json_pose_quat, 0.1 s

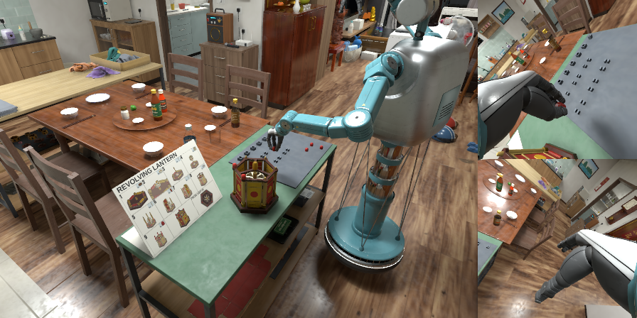R 460 -109 691, 0 0 -100, 100 0 0, 96, tips 15 -12 123, 21 106 124, 4 106 125. L 314 533 170, 1 -4 -100, -99 10 -1, 9, tips 15 -35 125, 22 -57 126, 3 -60 127. Base. Camera -550 1433 927, 65 -51 -55, -62 -79 0
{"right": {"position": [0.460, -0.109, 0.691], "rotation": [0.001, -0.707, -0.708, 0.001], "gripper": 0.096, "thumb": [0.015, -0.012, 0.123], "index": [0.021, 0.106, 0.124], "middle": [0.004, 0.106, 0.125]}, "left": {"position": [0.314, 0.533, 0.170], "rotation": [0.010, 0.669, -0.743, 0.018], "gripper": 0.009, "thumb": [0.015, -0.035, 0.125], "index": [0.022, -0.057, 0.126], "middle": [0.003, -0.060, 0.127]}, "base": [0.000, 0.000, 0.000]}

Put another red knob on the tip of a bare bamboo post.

{"left": {"position": [0.316, 0.584, 0.189], "rotation": [0.009, 0.710, -0.704, 0.019], "gripper": 0.000, "thumb": [0.014, -0.045, 0.122], "index": [0.021, -0.053, 0.125], "middle": [0.004, -0.054, 0.125]}}
